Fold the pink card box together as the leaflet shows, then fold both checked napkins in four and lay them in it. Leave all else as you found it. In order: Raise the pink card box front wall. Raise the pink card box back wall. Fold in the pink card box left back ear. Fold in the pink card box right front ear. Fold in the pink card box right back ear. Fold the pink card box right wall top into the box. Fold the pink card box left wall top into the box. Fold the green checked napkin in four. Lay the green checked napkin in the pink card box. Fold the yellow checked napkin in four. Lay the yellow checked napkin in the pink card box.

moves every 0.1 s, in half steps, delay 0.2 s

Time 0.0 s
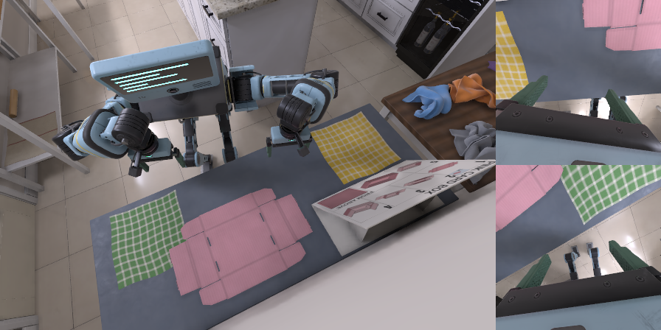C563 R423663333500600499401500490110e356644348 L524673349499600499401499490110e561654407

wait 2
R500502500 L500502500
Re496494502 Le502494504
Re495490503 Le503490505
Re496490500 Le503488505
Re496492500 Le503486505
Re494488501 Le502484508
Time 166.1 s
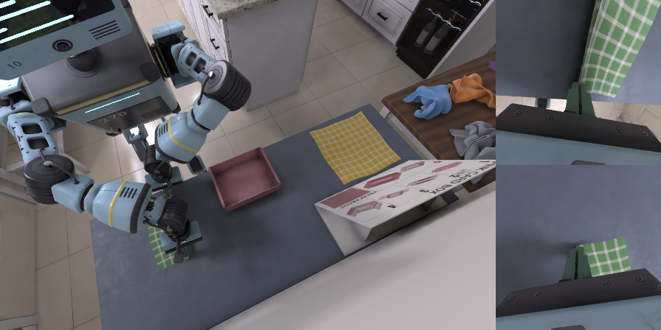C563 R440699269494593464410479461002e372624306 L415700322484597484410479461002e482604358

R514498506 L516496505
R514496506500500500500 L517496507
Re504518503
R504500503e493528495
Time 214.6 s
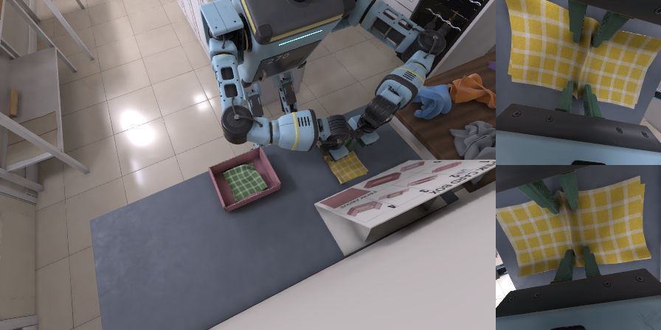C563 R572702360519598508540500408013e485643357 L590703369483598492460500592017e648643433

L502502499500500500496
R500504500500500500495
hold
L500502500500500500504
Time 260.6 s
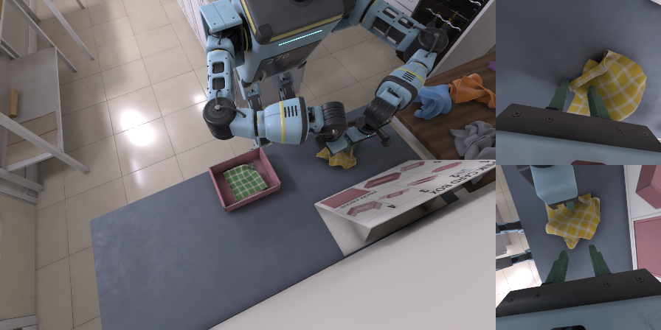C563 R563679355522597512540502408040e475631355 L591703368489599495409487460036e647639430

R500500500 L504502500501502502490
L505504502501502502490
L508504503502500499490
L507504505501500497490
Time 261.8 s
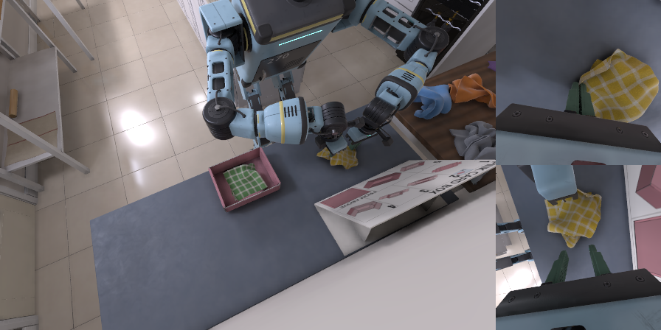C563 R563679355522597512540502408040e475631355 L595703369495600497408495460002e646638429

hold
L500496500499500503500
L500486500
L497478499498500505500
L497472499496500506500
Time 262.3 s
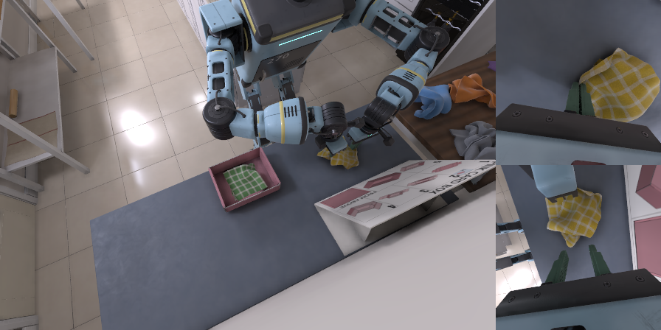C563 R563679355522597512540502408040e475632355 L595703370495600498408494460002e647638430

L498468501496500506500
L498464501498500505500
L499460498499500507500e507480505
L499454498497500508500e512476510
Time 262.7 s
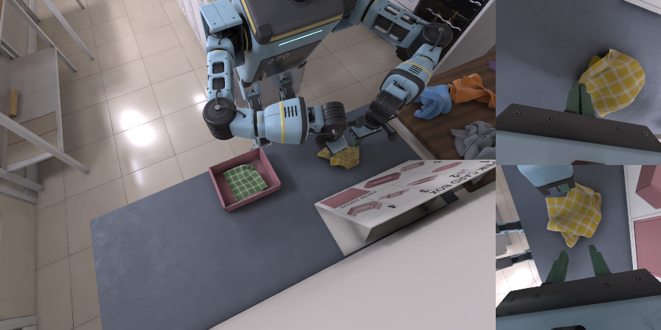C563 R563679355522597512540502408040e475631355 L595697370491600496409490460002e649636432

L500448500497500508500e512476512
L499444503497500508500
L499440503497500508500
L501436502497500508500
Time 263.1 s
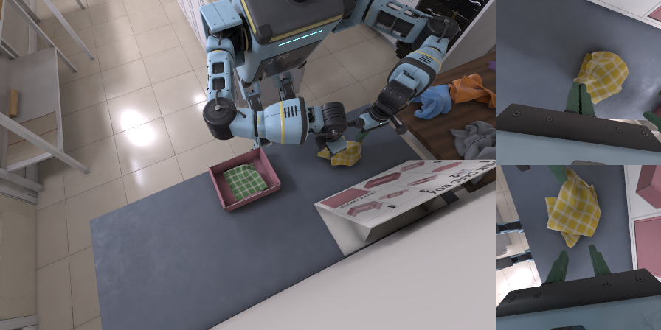C563 R563679355522597512540502408040e475632355 L595687369486599494409485461002e651632433

L504430503497500508500
L502426504496500509500
L502422504496500509500
L504420503497500508500e504464509
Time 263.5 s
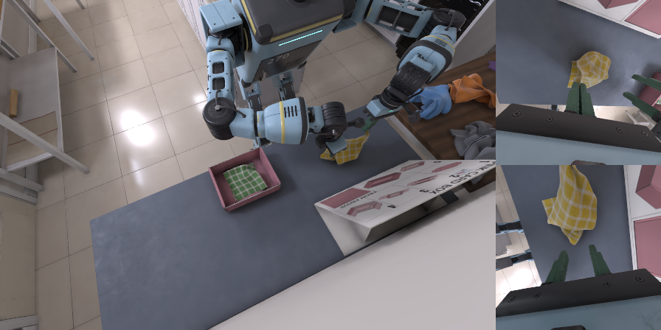C563 R563679355522597512540502408040e475632355 L595671370479597491411477461002e653627436

L504416504497500508500e506462513
L503414505497500508500e502464508
L505414506497500508500e503468510
L504410504496500506500e500466509
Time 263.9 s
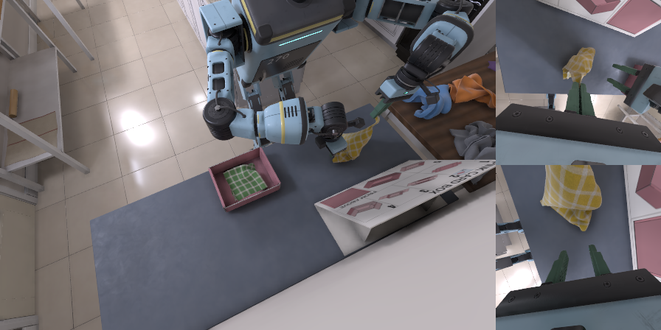C563 R563679355522597512540502408040e475632355 L596653371473596489412471462002e655620438

L505414506496500506500e496464504
R500500500 L504412504497500508500
L505418506497500508500
L505418506496500506500
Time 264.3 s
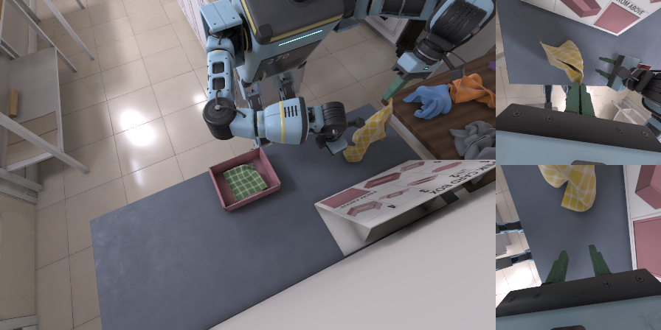C563 R563679355522597512540502408040e475631355 L597633373468594486414465463002e654612440

L505424506498500505500
L504428504498500505500
L504434503498500505500
L504446503e490472503
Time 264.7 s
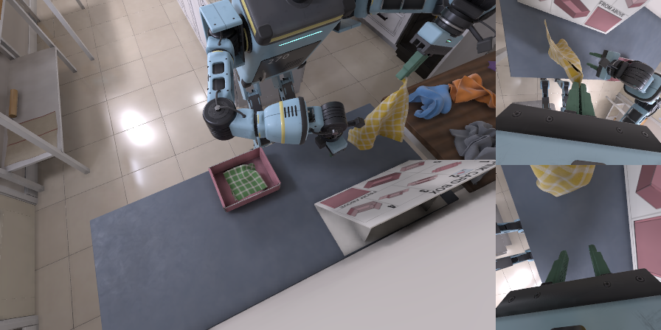C563 R563679355522597512540502408040e475632354 L598616374463592484416460464002e653605440

L502470504499500503500
L501490502498500501500
hold
hold
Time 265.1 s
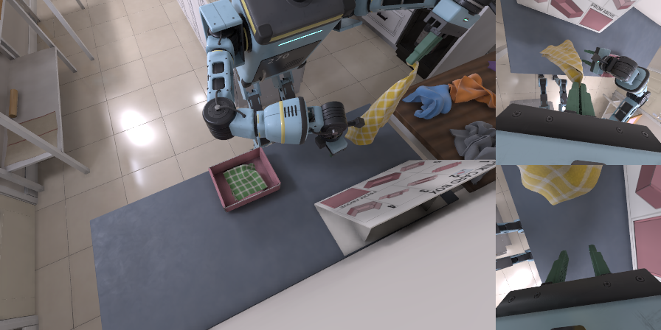C563 R563679355522597512540502408040e475631355 L599606375461591484417458464002e650600440

hold
hold
hold
hold
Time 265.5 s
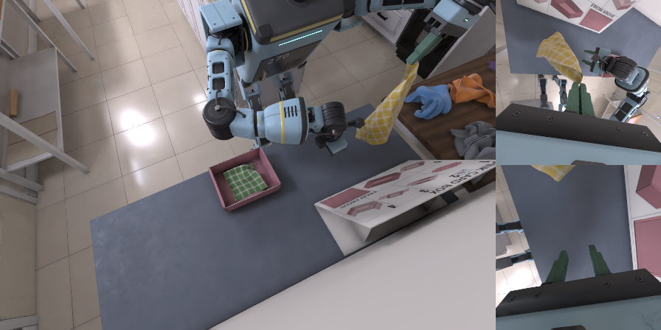C563 R563679355522597512540502408040e475632355 L599606375461591483417458464002e651600440

hold
hold
hold
hold
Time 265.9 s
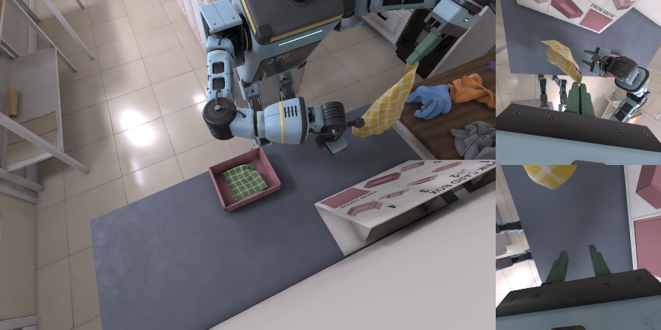C563 R563679355522597512540502408040e475632355 L599606375461591483417458464002e651600440

hold
hold
hold
hold
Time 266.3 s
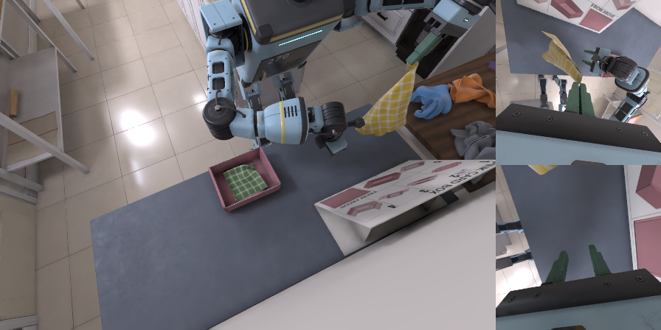C563 R563679355522597512540502408040e475632355 L599606375461591483417458464002e651600440

hold
hold
hold
hold
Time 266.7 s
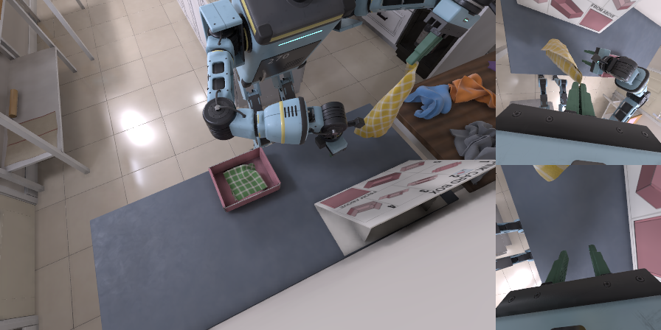C563 R563679355522597512540502408040e475632355 L599606375461591483417458464002e651600440

hold
hold
hold
hold
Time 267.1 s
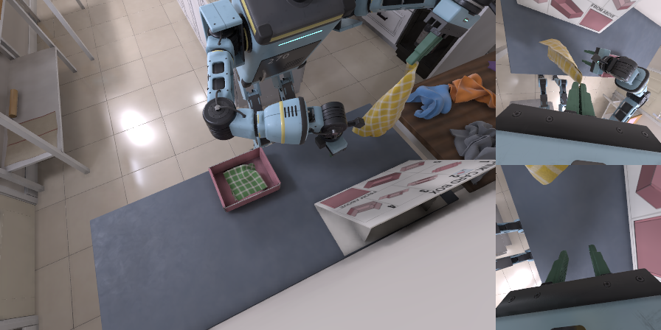C563 R563679355522597512540502408040e475632355 L599606375461591483417458464002e651600440

hold
hold
hold
hold
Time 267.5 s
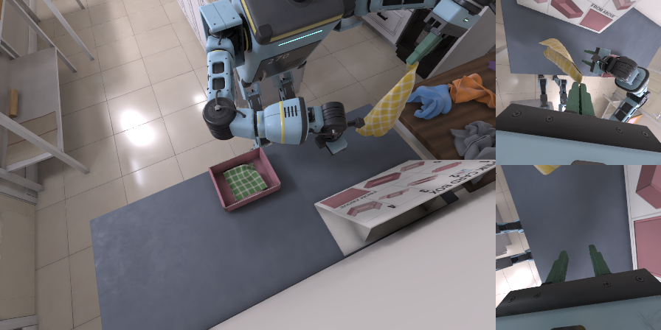C563 R563679355522597512540502408040e475632355 L599606375461591483417458464002e651600440

hold
hold
hold
hold
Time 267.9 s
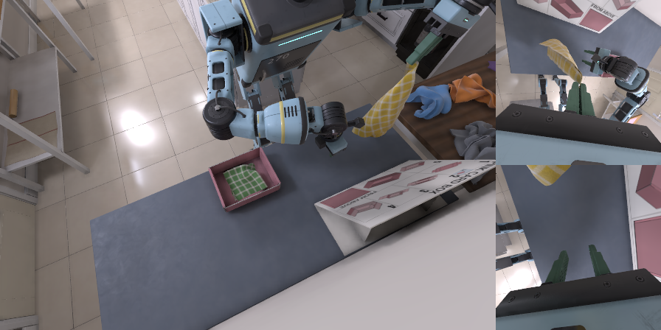C563 R563679355522597512540502408040e475632355 L599606375461591483417458464002e651600440

hold
hold
hold
hold
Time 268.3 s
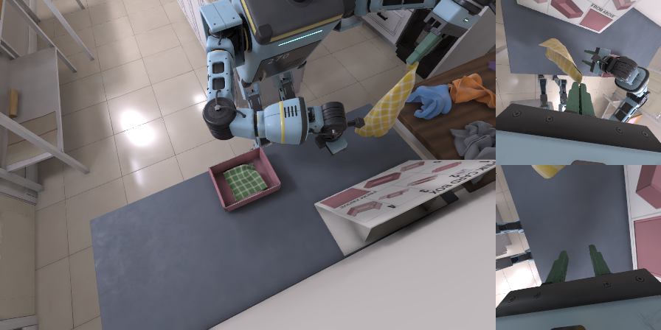C563 R563679355522597512540502408040e475632355 L599606375461591483417458464002e651600440

hold
hold
hold
hold
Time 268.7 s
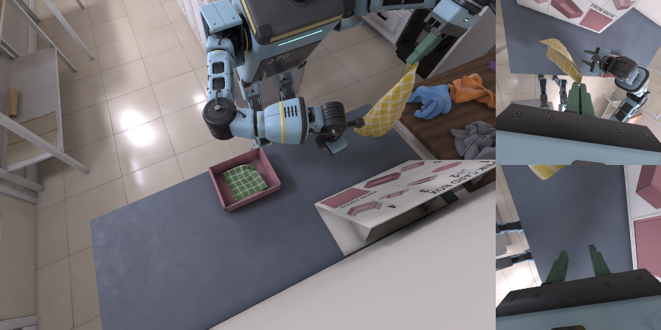C563 R563679355522597512540502408040e475632355 L599606375461591483417458464002e651600440

hold
hold
hold
hold
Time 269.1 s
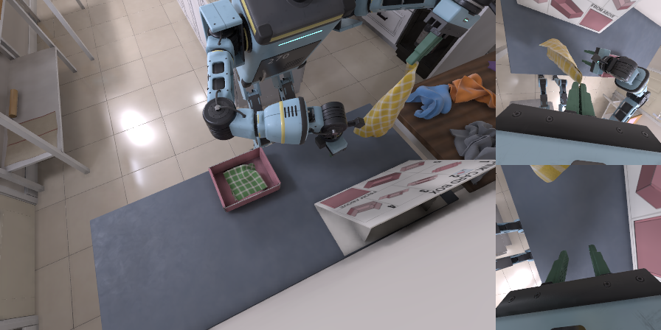C563 R563679355522597512540502408040e475632355 L599606375461591483417458464002e651600440

hold
hold
hold
hold
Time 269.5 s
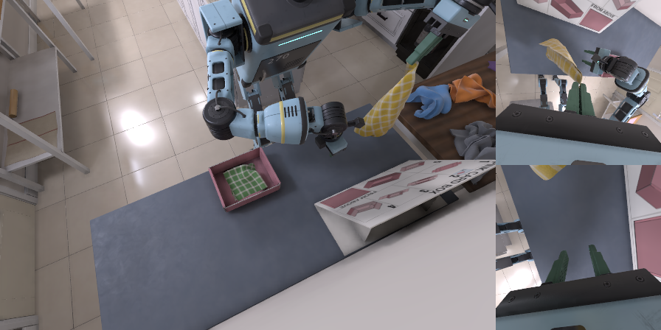C563 R563679355522597512540502408040e475632355 L599606375461591483417458464002e651600440

hold
hold
R500498500 L499500498497504499500
R501496502501500497500 L499498498496508497500
R501494502502500495500 L500498500495510498500
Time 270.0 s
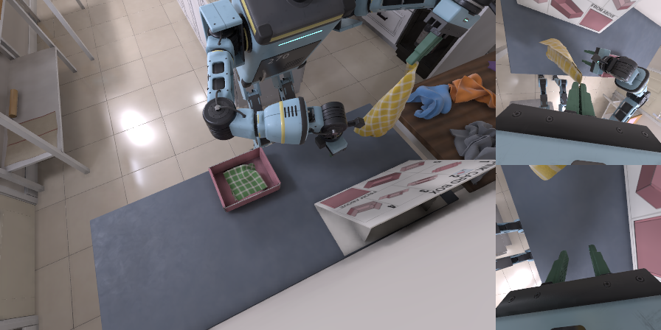C563 R563679355522597512540502408040e475632355 L599606375461591483417458464002e651600440

R500496500502502495500 L500498500495512498500
R501496502502502495500 L502500499494514496500
R501494502502500495500 L502500499494514496500
R501494502502500495500 L500498500494514496500
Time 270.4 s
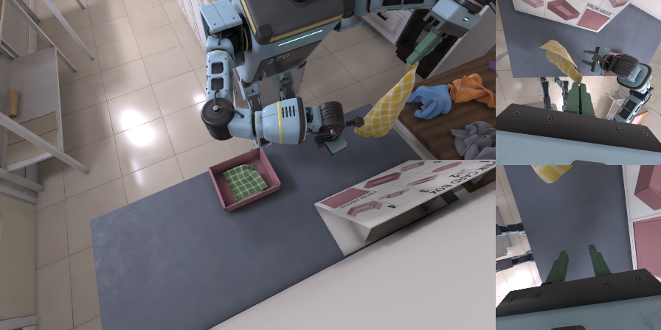C563 R563678355525596512540502408040e473632355 L599606375461591483414458472002e650600440

R501494502502500495500 L500498500491516496500
R500494504502502495500 L502498499491518496500
R500494504503502492500 L502498499491520496500
R501494502503500492500 L501498497491520496500
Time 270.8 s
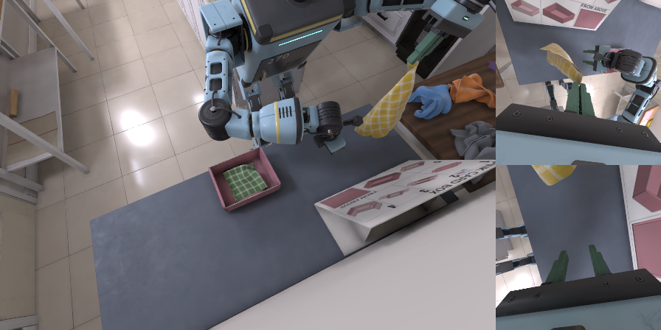C563 R564677355529595514540501408040e471633355 L599606375462591482410460484002e650601440

R501492502503500492500 L501498497490520494500
R502492504504502494500 L502498499490522494500
R502494504504502494500 L500498500490522494500
R501492502503500492500 L502498499490522494500
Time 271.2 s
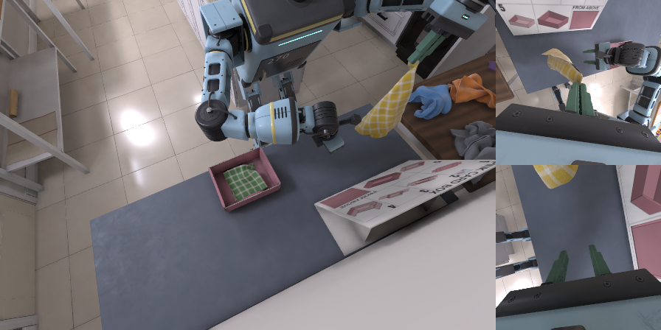C563 R564675356534593515539501408040e469634355 L599605374463591481407463501002e650601439

R499492503503500492500 L502498499490524494500
R500492504503502492500e485498501 L502498499490526494500e498496501
R502492504503502492500 L501496497489526492500
R501490502503502492500 L502496499487526493500
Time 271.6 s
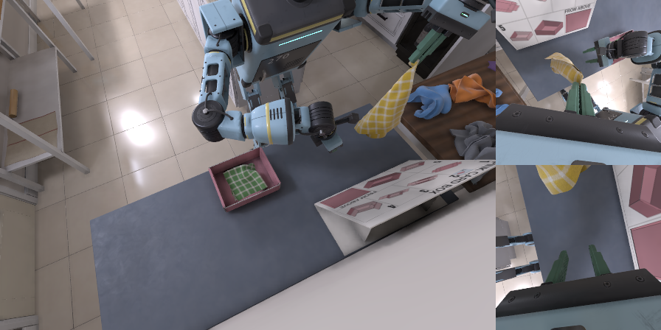C563 R564674357539590517538501408040e466635355 L600605374464591480407468520002e650602438

R502490504502500490500 L502496499487526493500
R502492504502500490500 L501498497487528493500
R500492504504502491500 L501498497489528492500
R500492504504502491500 L502498499489528492500
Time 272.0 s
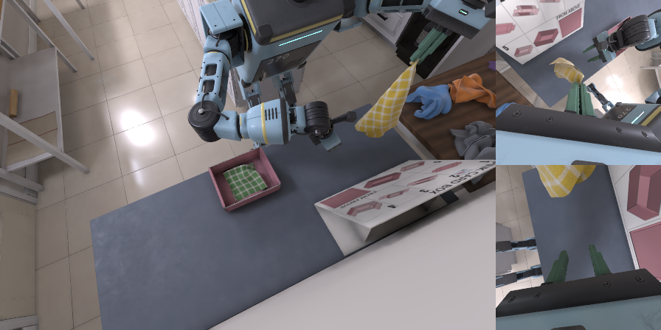C563 R564672357545587518537500407040e463635355 L600604374465591479412476541002e650601438

R502492504503502492500 L502496499487530491500e501490506
R502490504503500492500 L502496499487530491500e504486512
R502490504504500489500 L502496499487530491500
R501490502504502489500 L501498497488530490500
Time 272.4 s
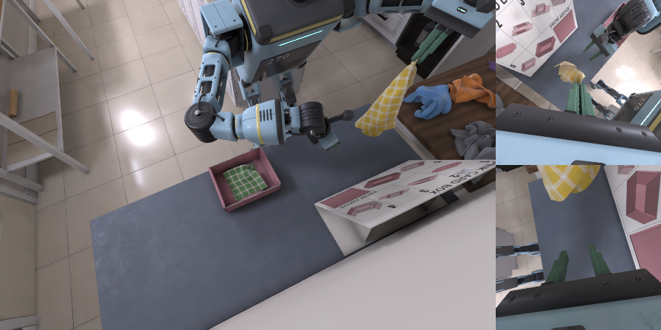C563 R564670358551584519536500407040e460636356 L600604373466592478422486561002e649601438

R499492503504502491500 L501500497488530490500
R500490504504502489500 L501496497487530491500
R503490505504502489500 L502496499488530490500e498496501
R502490504503500492500 L502498499488532490500
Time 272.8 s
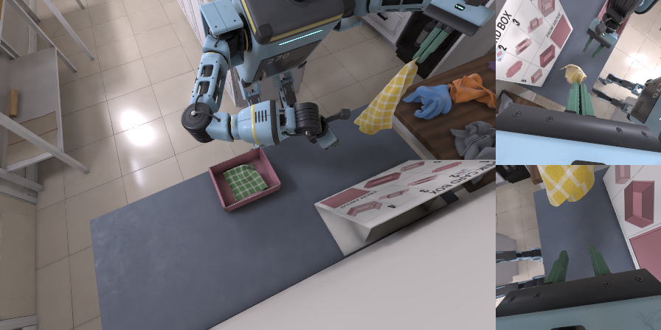C563 R564668359557579521535500406040e457638356 L601603373468592477438498578002e649600438

R502490504503500492500 L501496497488532490500
R502490504504502489500 L501496497488532490500e500494504
R500492504504502489500 L502498499488532490500e504488512
R500490504504502489500 L503496501487532491500
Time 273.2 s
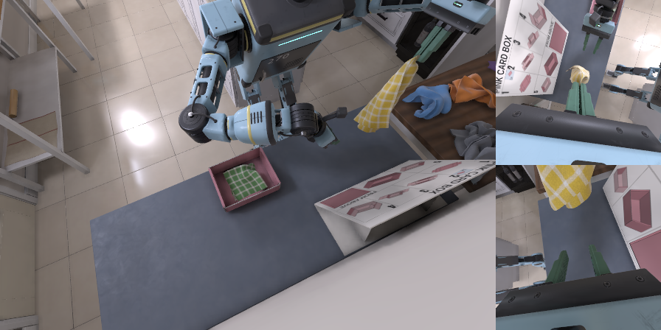C563 R565666360563574523535499406040e455639357 L601602373469592476459510590002e649600438

R502490504504502489500 L502496499488532490500
R502492504504500491500 L503498496488530488500
R502490504504500491500 L501498497488530488500
R500490504502502490500 L502496499488532490500e498494501
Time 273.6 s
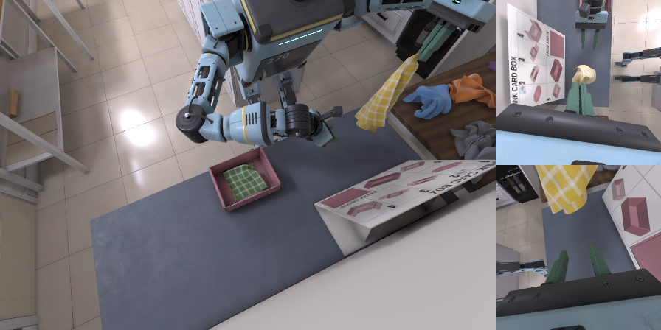C563 R565664361569568523533499406040e452641358 L601601372470592475483521596002e649599439

R500490504502502490500 L502496499488532490500
R501490502504502489500 L502496499488530490500
R502490504504502489500 L501498497490530489500
R502492504504500491500 L503498496490530489500e499492503
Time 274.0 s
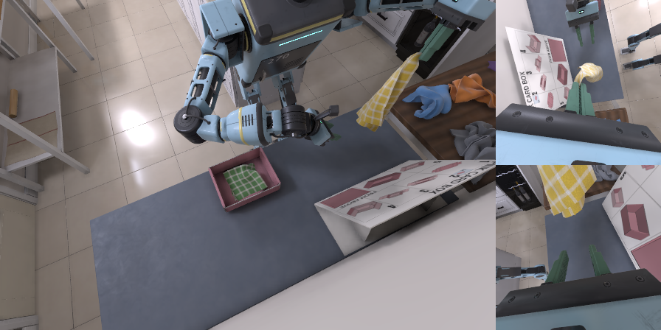C563 R565661362574563524532499405040e450643359 L602601372471592473508530595002e649599439

R502490504504500491500 L502496499490530489500e501486511
R502490504502502490500 L502496499488530490500
R500492504502502490500 L502498499490530489500
R499490503504502491500 L502498499490530489500
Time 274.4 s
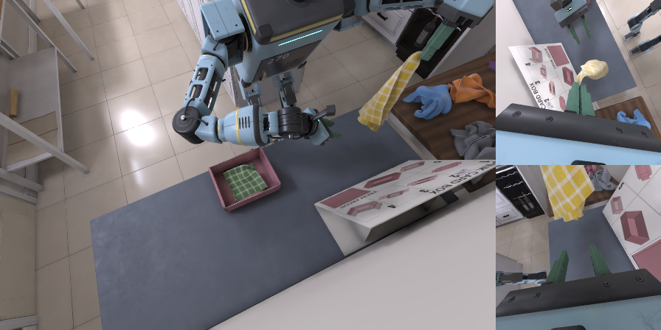C563 R566659362579556526532499405040e448645360 L602600371472592472532536588002e648597439

R499492503504500491500 L501498497490528489500
R502492504503500492500 L501496497490528489500
R502490504503502492500 L502496499490528489500e498492501
R502490504502502490500 L502498499491526491500
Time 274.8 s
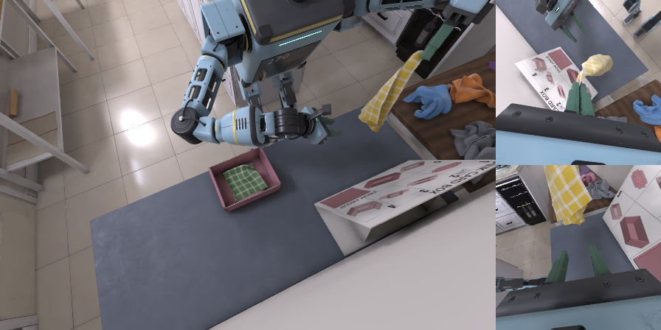C563 R566657363583550526531499405040e446647361 L603600371473592471553539575002e648598439

R502492504502502490500 L502498499491526491500
R502494504503502492500e493502504 L501498497493526490500
R499492503503500492500 L501498497493524490500e499492503
R499492503503500492500 L502498499493522490500e501484511
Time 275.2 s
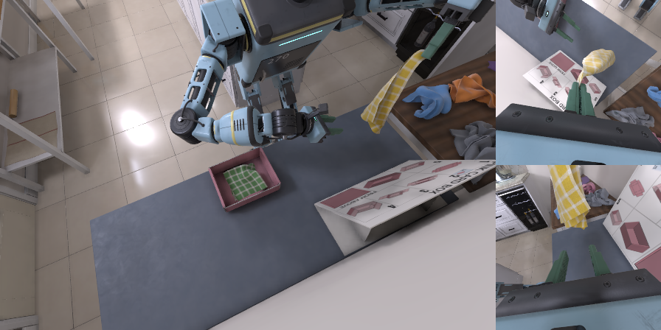C563 R566656364586545526529499404040e444649362 L603599371474592470568539561002e648597439

R502492504504502494500 L503496501493522490500
R502492504504502494500 L500496500494522492500
R501492502503500492500 L499498498494522492500
R501494502503500492500 L501500497494522492500
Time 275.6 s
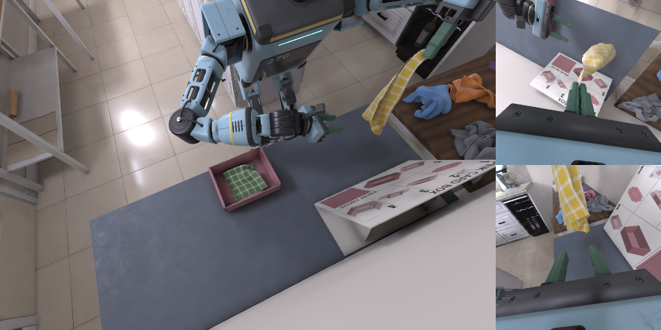C563 R566654365589538526528499404040e443650363 L603599371476592469582536544002e648595440

R501494502503502492500 L502498499494520492500
R500494504502502495500 L502498499495518494500
R499494503502500495500 L500498500495516494500
R501494502502500495500 L502498499495516494500
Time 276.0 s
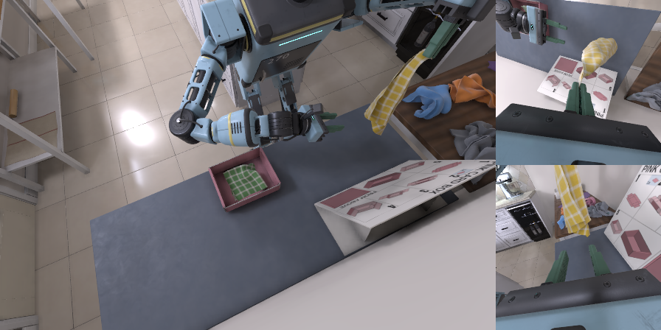C563 R566652365591533526528500404040e442652364 L603598370476592469590533528002e648596439

R501494502502500495500 L502498499495516494500
R501494502502500495500 L500498500497514495500
R501496502502502495500 L500500500497512495500
R501496502502502495500 L502500499496510496500e502496504
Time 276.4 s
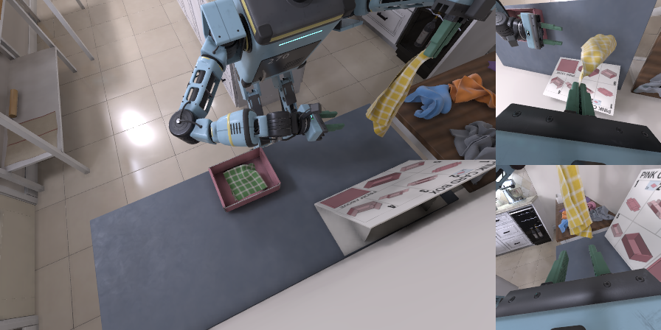C563 R566651366592529526528500404040e442653364 L604598370477592468595529515002e648596439

R501496502502500495500 L502498499496510496500
L500498500
hold
hold
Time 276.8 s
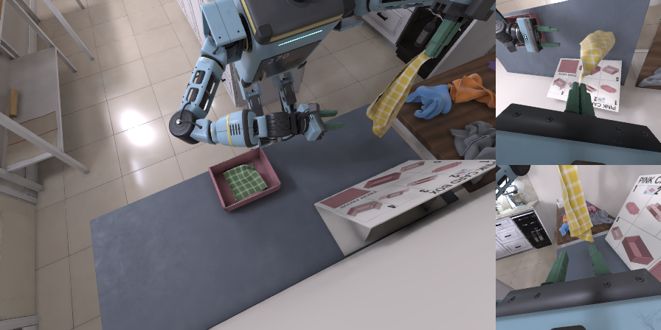C563 R566650366593525526527500404040e441654365 L604597370478592467596526506002e648596439

hold
hold
hold
hold
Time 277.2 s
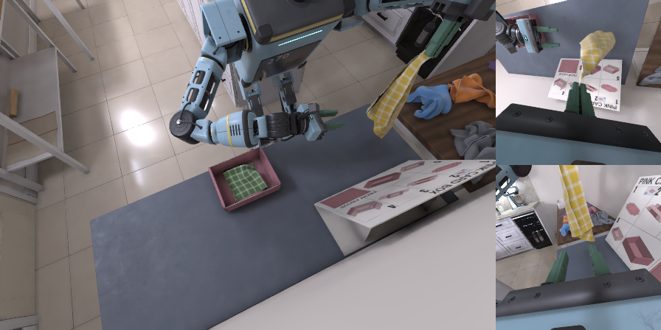C563 R566650366593524526527500404040e441655365 L604597370478592467597525505002e648596439

hold
hold
hold
hold
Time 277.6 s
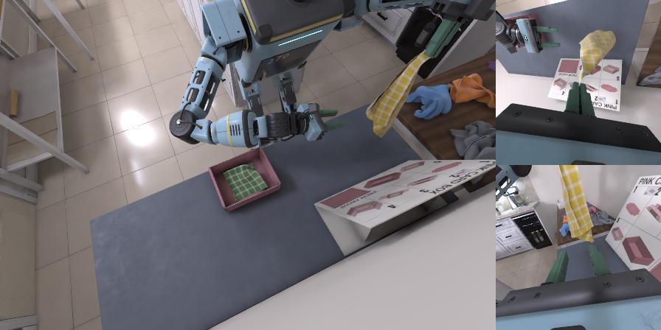C563 R566650366593524526527500404040e441655365 L604597370478592467597525505002e648596439

hold
hold
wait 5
R509496500500496500500
R518492500500492500504
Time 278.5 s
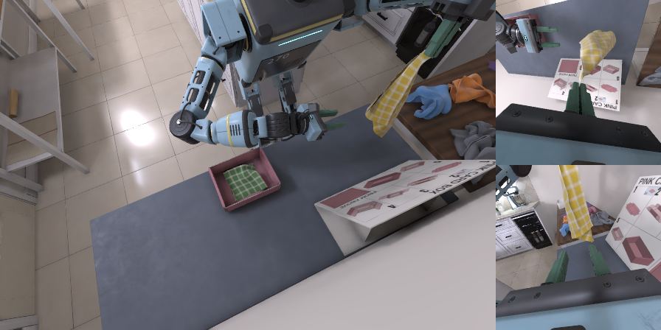C563 R566650366593524526527500404040e441655365 L604597370478592467597525505002e648596439

R525492501500490500500
R529492504500488500500
R531492505500486500500
R532492506498486501500
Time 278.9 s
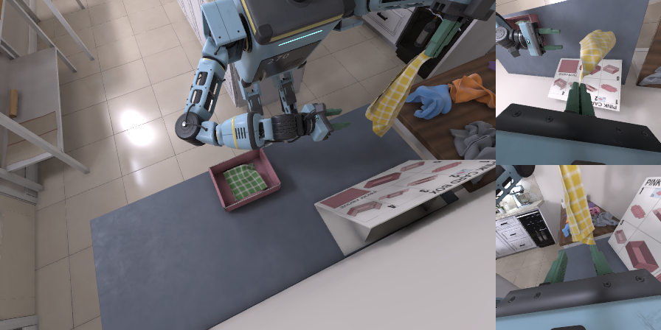C563 R571648366592524532533500406044e446656364 L604597370478592467597525505002e648596439

R533492508498486501500
R536494509500484500503e550496488
R535498512501484502500
R533500513501484502496
